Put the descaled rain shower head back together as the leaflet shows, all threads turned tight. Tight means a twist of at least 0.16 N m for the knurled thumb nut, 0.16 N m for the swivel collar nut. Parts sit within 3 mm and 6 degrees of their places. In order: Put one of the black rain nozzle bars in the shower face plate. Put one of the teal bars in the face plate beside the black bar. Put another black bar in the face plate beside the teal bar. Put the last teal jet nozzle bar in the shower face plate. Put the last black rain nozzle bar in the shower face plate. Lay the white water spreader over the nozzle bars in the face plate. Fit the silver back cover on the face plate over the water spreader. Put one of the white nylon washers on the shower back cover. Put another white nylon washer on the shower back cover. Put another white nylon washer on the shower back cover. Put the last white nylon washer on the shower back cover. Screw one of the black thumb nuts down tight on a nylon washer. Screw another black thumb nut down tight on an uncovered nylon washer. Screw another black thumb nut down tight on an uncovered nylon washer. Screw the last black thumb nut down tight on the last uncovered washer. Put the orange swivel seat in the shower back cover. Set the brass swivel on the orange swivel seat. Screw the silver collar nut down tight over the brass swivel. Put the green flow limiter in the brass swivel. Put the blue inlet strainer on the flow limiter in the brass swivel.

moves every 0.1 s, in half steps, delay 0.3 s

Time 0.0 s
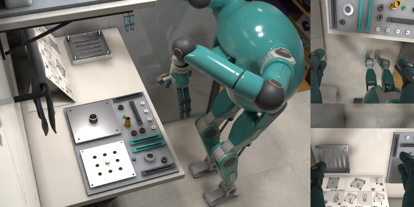C548 R486770611500600500539500408126t500425646i512574647m488574647e556728591 L537782514499600500462500593126t500575645i512426647m488426647e602737477

hold
R502488501e496512494 L502490501e498510495
R504468501499500504500e488526487 L504468501499500502500e491516495
R506452502e483526489 L504452501499500504500e490510498
R504452499 L502452501e493502508
R498474499e473526509 L500474500e486514510
R494490500501500498500e473534509 L494492500501500498500e487518512
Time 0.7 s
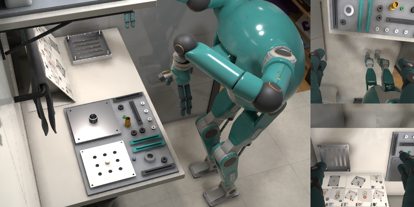C548 R487763611498600499539500408126t500425646i512574647m488574647e555731589 L538775514497600500462499593126t500575645i512426647m488426647e601739477

R491524497 L492520497502500494500e485526505
Le489518500
hold
hold
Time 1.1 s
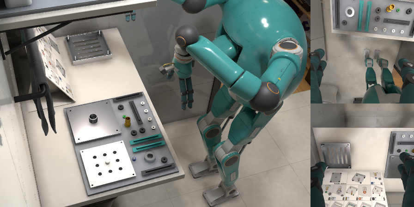C548 R487760611499600500539500408126t500425646i512574647m488574647e551734591 L538773514498600500462499593126t500575645i512426647m488426647e599741478

R502496501500500500500t500501500i500499500m500499500 L504496501500496500500
Rt500509500i500491500m500491500 L514496497500470500500e523474496
Rt500512500i500488500m500488500 L528490489498444499500e543452492
Rt500511500i500489500m500489500 L544482484498432499500e555454488
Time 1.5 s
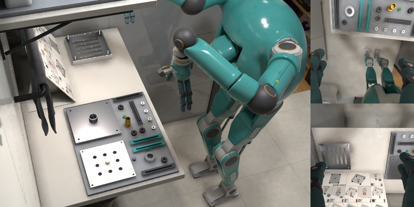C548 R487761611500600500539500408126t500425646i512574647m488574647e551735591 L537773514499600500462499593126t500575645i512426647m488426647e598743478

Rt500508499i500490499m500490499 L556482482500430500500
Rt500506500i500489500m500489500 L561480478500430500500
Rt500506500i500489500m500489500 L561480478500430500500
Rt500506500i500488500m500488500 L561478478500428500500
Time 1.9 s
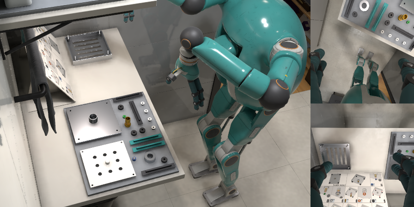C548 R486761611500600500539500408106t500438646i512561647m488561647e550735591 L544771511500600499429500570126t500575645i512426647m488426647e605736477

Rt500507500i500489500m500489500 L563478478500430500500
Rt500508500i500489500m500489500 L564478477501430498500
Rt500509500i500488500m500488500 L563480478501430498500
R500500500t500509500i500488500m500488500 L558482481500430500500
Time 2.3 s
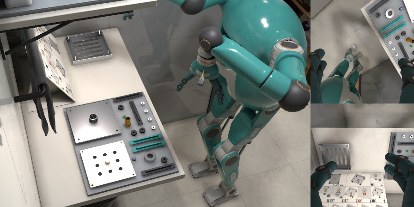C548 R486761610500600500539500408084t500445646i512547647m488547647e550735591 L558767506499600500403499525126t500575645i512426647m488426647e619733473

Rt500509500i500488500m500488500 L552482481498430499500
Rt500509500i500488500m500488500 L540486485499430497500
Rt500511500i500487500m500487500 L527490491501434498500
Rt500512500i500487500m500487500 L515496495501458498500
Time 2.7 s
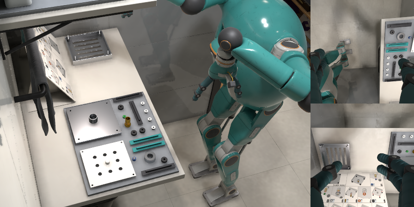C548 R486761611500600500539500408060t500456646i512533647m488533647e550735591 L571763502499600500404499473126t500575645i512426647m488426647e633732472

Rt500512500i500494500m500494500
Rt500513500i500495500m500495500 L500500500500498500500
Rt500513500
Rt500505498i500494498m500494498
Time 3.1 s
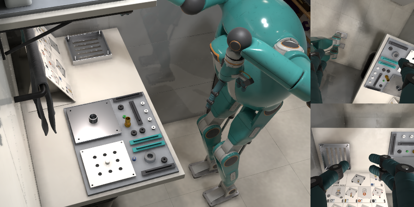C548 R486761611500600500539500408029t500471646i512517647m488517647e550735591 L576761500501600500421500439126t500575645i512426647m488426647e639731472

Rt500513494i500488495m500488495
Rt500504499i500497499m500497499
Rt500510497i500495498m500495498 B503504500
Rt500495503i500506503m500506503 B508509501
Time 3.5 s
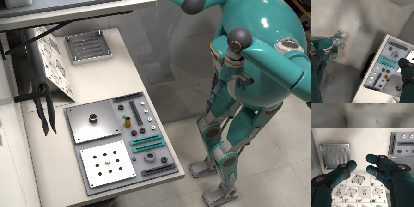C548 R486761611500600500539500408010t500483644i512511645m488511645e551735591 L576761500500600500421500439126t500575645i512426647m488426647e639731472

Rt500497502i500506502m500506502 B514515502
Rt500496503 B519520503
Rt500499501 B523524503
B527528503
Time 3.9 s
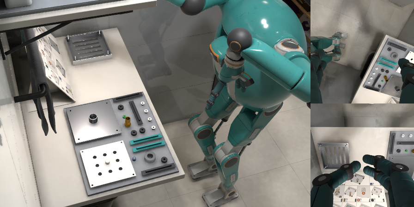C548 R486761608500600500539500408007t500487644i512511645m488511645e550735589 L575761497500600500421500439126t500575645i512426647m488426647e639731470

B530531504
B532534504
B533536504
B535537504
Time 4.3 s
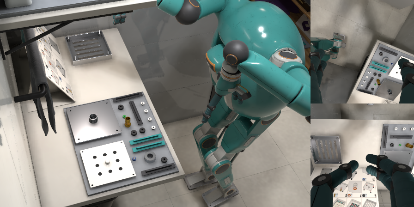C548 R480761592500600500540500408013t500485645i512515646m488515646e545735575 L571761483500600500421500438126t500575645i512426647m488426647e635731457

B535537505
B533536505
B531534504
B529531503
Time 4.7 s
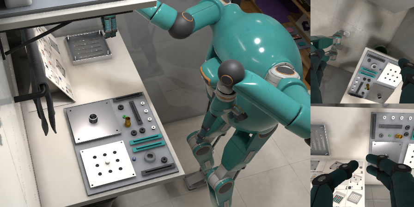C548 R473761570500600500541500409013t500485645i512515646m488515646e538735555 L565761462500600500422500437126t500575645i512426647m488426647e629731438

B526527503
B522523503
B518519503
B513514502
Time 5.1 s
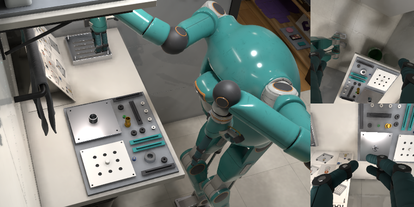C548 R466761550500600500542500409013t500485645i512515646m488515646e532735534 L560761442500600500423500436126t500575645i512426647m488426647e624731419

B508509501
hold
hold
hold
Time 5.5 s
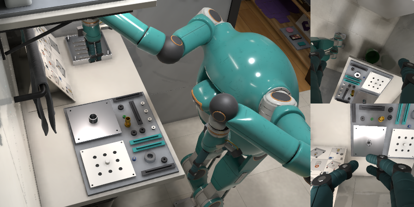C548 R463761539500600500543500410013t500485645i512515646m488515646e528735523 L557761432500600500423500436126t500575645i512426647m488426647e622731408

E490500
E466500
E433500
E401499
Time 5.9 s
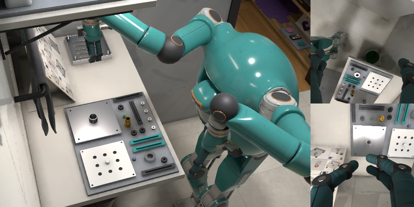C548 R463761539500600500543500410013t500485645i512515646m488515646e528735522 L557761432500600500423500436126t500575645i512426647m488426647e621731407

E382499
E379499
E393499
E424500
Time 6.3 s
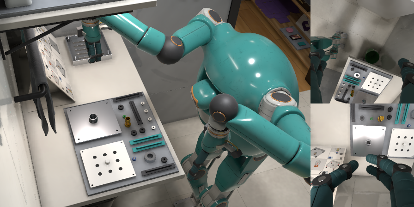C548 R463761539500600500543500410013t500485645i512515646m488515646e528735522 L557761432500600500423500436126t500575645i512426647m488426647e621731407

hold
hold
hold
hold
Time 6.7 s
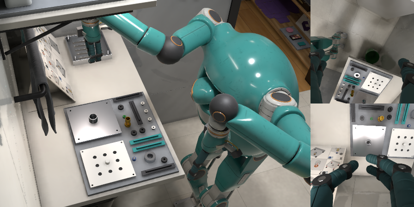C548 R463761539500600500543500410013t500485645i512515646m488515646e528735522 L557761432500600500423500436126t500575645i512426647m488426647e621731407

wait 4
R499500503
R498500505503498501500
R495502508505498502500
R494502511507496502500e492514501
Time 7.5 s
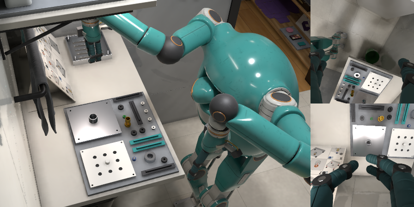C548 R463761539500600500543500410013t500485645i512515646m488515646e528735522 L557761432500600500423500436126t500575645i512426647m488426647e621731407

R490502514510496503500e487518501
R488504520511494502500e490516502
R487506522511494502500e488520502
R488500524514492503500e488522502
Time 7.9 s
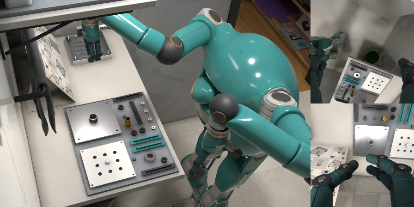C548 R462761540499600503545503411013t500485645i512515646m488515646e527736522 L557761432500600500423500436126t500575645i512426647m488426647e621731407

R487504527519490504500e485530501
R485502529520490503500e485532501
R485502529522488502500e484534502
R486504531524486501500e482538503
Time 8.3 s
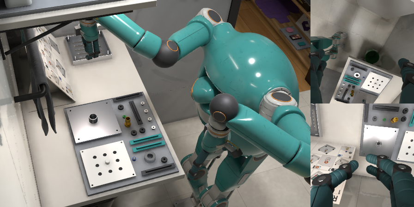C548 R459762546496599514550514414013t500485645i512515646m488515646e523742522 L557761432500600500423500436126t500575645i512426647m488426647e621731407

R486500531528486500500e482540505
R486500531530484499500e483544506
R487502528532482499500e483546506
R488502526535482495500e486552508
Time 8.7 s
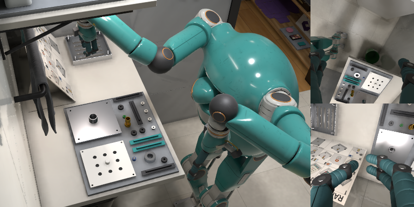C548 R456763552493596528556527422013t500485645i512515646m488515646e521748523 L557761432500600500423500436126t500575645i512426647m488426647e621731407

R489502521538480492500e485556510
R490502519540478491500e485558512
R492500514543478488500e490560512
R494504507546478485500e492564514
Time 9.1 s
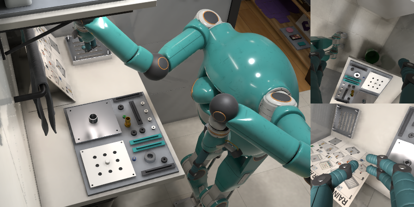C548 R453762559490587548565542437013t500485645i512515646m488515646e517758524 L557761432500600500423500436126t500575645i512426647m488426647e621731407

R494508500547478482500e493568515
R496508495548478480500e496568519
R498512488549476477500e502570521
R502514482552478474500e504572522
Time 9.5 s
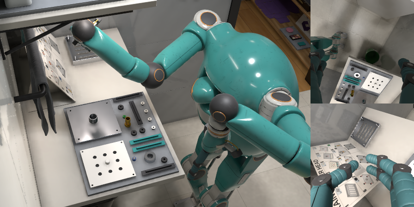C548 R451762562487569571578551465013t500485645i512515646m488515646e515771527 L557761432500600500423500436126t500575645i512426647m488426647e621731407

R503516480555480475500e506574526
R502514482560484477500e504576533
R499498492563490486500e500574545
R498470511573500506500e488574564
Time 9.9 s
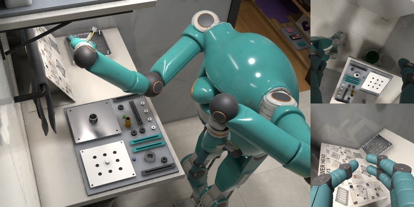C548 R451764561482542589590544497013t500485645i512515646m488515646e515786531 L557761432500600500423500436126t500575645i512426647m488426647e621731407

R501426532583506532500e472568588
R511386539589508554500e459554606
R525368531588506567500e456536613
R540370510588500567500e456522615
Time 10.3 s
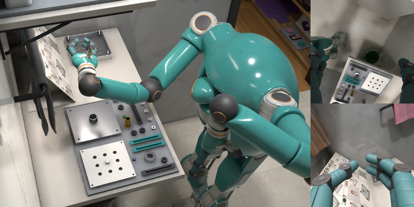C548 R451762560478498597592531522013t500485645i512515646m488515646e515802541 L557761432500600500423500436126t500575645i512426647m488426647e621731407

R552380484590498562500e460510618
R559404458594496554500e467502620
R560432434596496545500e472496622
R556464417599498535500e480488621
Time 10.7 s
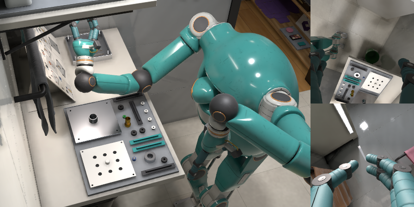C548 R457731564501427569573547549013t500485645i512515646m488515646e504811570 L557761432500600500423500436126t500575645i512426647m488426647e621731407

R546494403598504527500e486478619
R538518398593512520500
R529544392588524518500
R526562396580536525500
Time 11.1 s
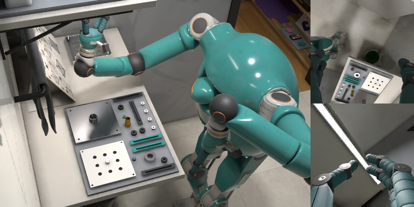C548 R470718547526404506560521577013t500485645i512515646m488515646e499809595 L557761432500600500423500436126t500575645i512426647m488426647e621731407

R534574404571544541500e487426584
R555586419559544570500e485410572
R580592441545532594500e485406555
R593594469531512604500e489416538
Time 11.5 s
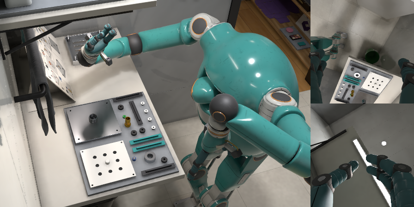C548 R476727525533420450572488568013t500485645i512515646m488515646e498802611 L557761432500600500423500436126t500575645i512426647m488426647e621731407

R595596491525494600500
R585598510524482590500
R569602525525476582500
R552598536524474574500
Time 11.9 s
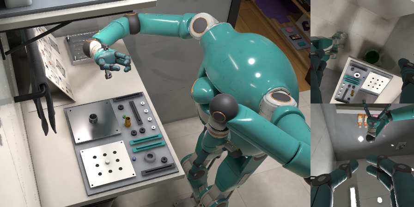C548 R491749511551469420586519548013t500485645i512515646m488515646e495784623 L557761432500600500423500436126t500575645i512426647m488426647e621731407

R536596544526472569500
R521594550527474565500
R506586555527474560500e502472510
R494578558528476556500
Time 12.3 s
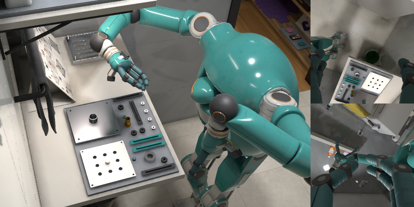C548 R507772516567520428554554565013t500485645i512515646m488515646e495774626 L557761432500600500423500436126t500575645i512426647m488426647e621731407

R484570558527478554500
R475558559526480550500
R469550559526482546500
R466542556526484541500
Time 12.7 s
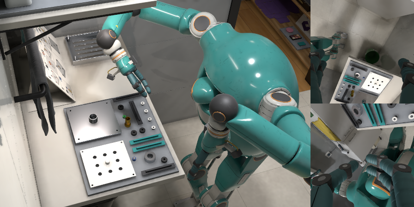C548 R509794529557566451510553584013t500485645i512515646m488515646e495765629 L557761432500600500423500436126t500575645i512426647m488426647e621732407

R464532552525486538500
R465524550522486534500
R466518545520488531500
R467512543520490529500
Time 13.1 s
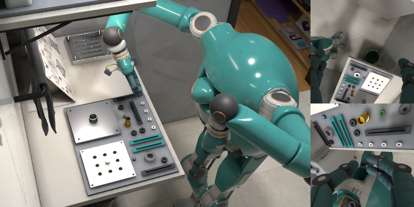C548 R501805542536589472484535592013t500485645i512515646m488515646e497760631 L557761432500600500423500436126t500575645i512426647m488426647e621731407

R469508537516492526500
R472506532515494522500
R477502528513496518500
R481500522510496515500
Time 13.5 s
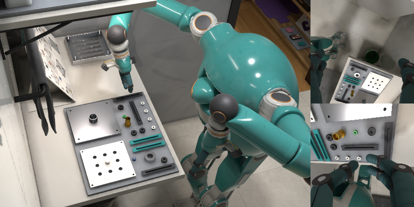C548 R494808551519597487471518594013t500485645i512515646m488515646e497758632 L557761432500600500423500436126t500575645i512426647m488426647e621731407

R483500517509496512500
R488500513507498508500
R493500509505498507500
R496500506
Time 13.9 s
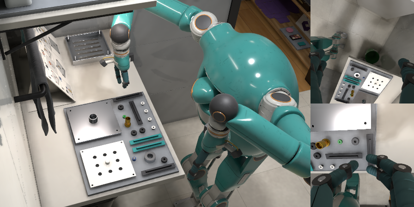C548 R489809558505600496466505594013t500485645i512515646m488515646e498756633 L557761432500600500423500436126t500575645i512426647m488426647e621731407

hold
R500500500
hold
hold
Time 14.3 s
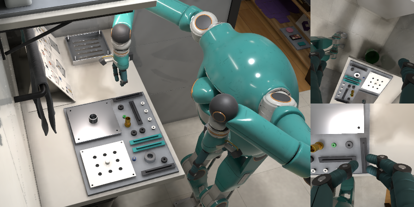C548 R487809560500600500464500593013t500485645i512515646m488515646e498756634 L557761432500600500423500436126t500575645i512426647m488426647e621731407

hold
hold
R499500498
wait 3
R513508506
R524522512
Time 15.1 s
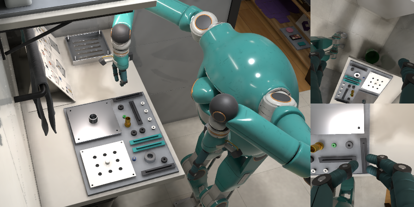C548 R487809560500600500464500593013t500485645i512515646m488515646e498756633 L557761432500600500423500436126t500575645i512426647m488426647e621731407

R530548516
R530570516
R521568511
R513552506
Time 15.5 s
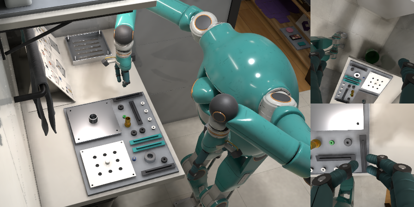C548 R491814562500600500464500593013t500485645i512515646m488515646e500757636 L557761432500600500423500436126t500575645i512426647m488426647e621731407

R505528502
hold
hold
hold
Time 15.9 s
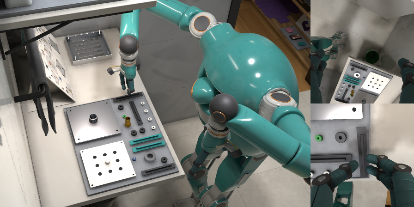C548 R494825563500600500464500593013t500485645i512515646m488515646e501761638 L557761432500600500423500436126t500575645i512426647m488426647e621732407

R499516503
R499530503
R501534502
R500528500
R500518500
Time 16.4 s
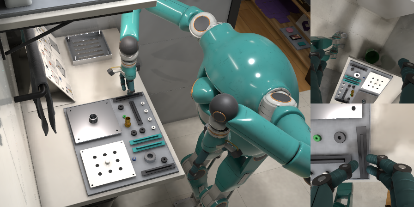C548 R494828564500600500465500593013t500485645i512515646m488515646e501763638 L557761432500600500423500436126t500575645i512426647m488426647e621731407

hold
hold
hold
Rt500505500i500495500m500495500
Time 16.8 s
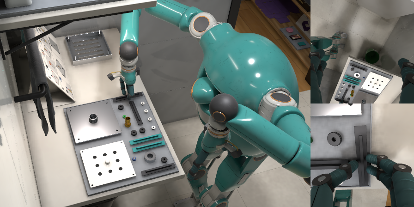C548 R494833564500600500464500593013t500485645i512515646m488515646e501765638 L557761432500600500423500436126t500575645i512426647m488426647e621732407

hold
Rt500505500i500495500m500495500
Rt500505500i500495500m500495500
Rt500500499i500499500m500495500
Rt500503498i500497498m500497498
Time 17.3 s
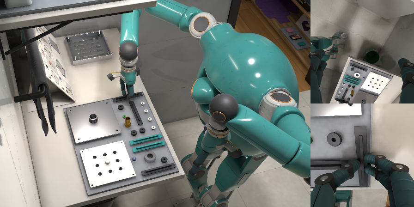C548 R494833564500600500464500593005t500489646i512511647m488511647e501765638 L557761432500600500423500436126t500575645i512426647m488426647e621731407

Rt500508496i500495497m500495497
Rt500512495i500493497m500494497
R500494500
R500480500t500510496m500493497
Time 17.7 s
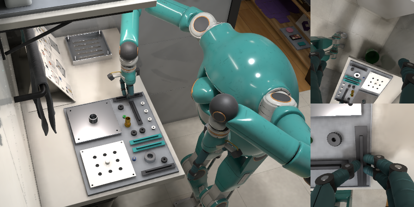C548 R494833564500600500464500593003t500489645i512509646m488509647e501765638 L557761432500600500423500436126t500575645i512426647m488426647e621731407

R491468516498518501500i500493497
R474464544498548501500
R459468571499576498500e547444550
R447476591499594498500e559440553
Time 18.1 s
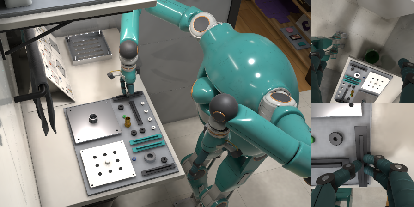C548 R494830564500600500466500594001t500491645i512509646m488509646e501764638 L557761432500600500423500436126t500575645i512426647m488426647e621732407

R442484599500602500500e562444549
R439488603503604501500
R441498604502604499500
R439494603501604502500
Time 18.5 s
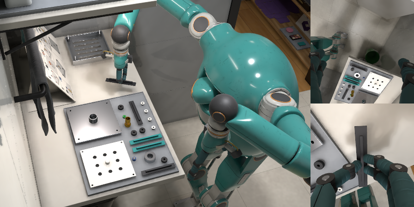C548 R484824580500600499524501597001t500491645i512509646m488509646e510753647 L557761432500600500423500436126t500575645i512426647m488426647e621732407

R439496605501604502500
R439498605503604501500
R439498605502604499500
R439500605501604502500
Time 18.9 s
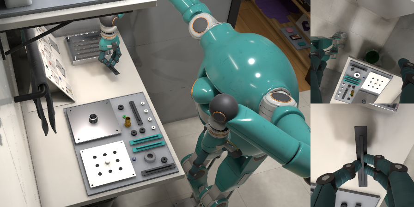C548 R469822605500600499590501544001t500491645i512509646m488509646e522744655 L557761432500600500423500436126t500575645i512426647m488426647e621731407

R439500605501604502500
R439502605503604501500
R439506603503604501500
R440512600503604501500
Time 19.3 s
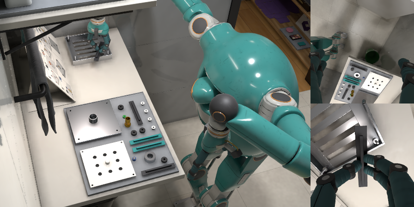C548 R458822625500600500597500478001t500491645i512509646m488509646e523743655 L557761432500600500423500436126t500575645i512426647m488426647e621731407

R447518591501592502500
R460524569501566502500
R475522542503538501500
R489512517503516501500
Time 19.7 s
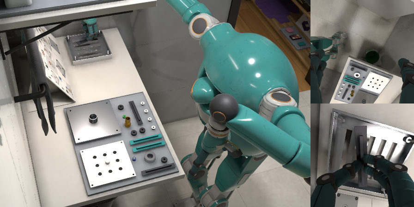C548 R445824647500600500554500416001t500491645i512509646m488509646e519749654 L557761432500600500423500436126t500575645i512426647m488426647e621731407

hold
hold
hold
hold
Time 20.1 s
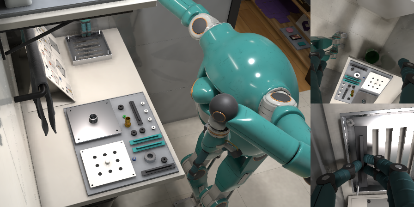C548 R440828654500600500532500405001t500491645i512509646m488509646e514755651 L557761432500600500423500436126t500575645i512426647m488426647e621731407

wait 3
R498510494499496496500
R495522493500494494500e482514486
R495530493500494496500
R497526497
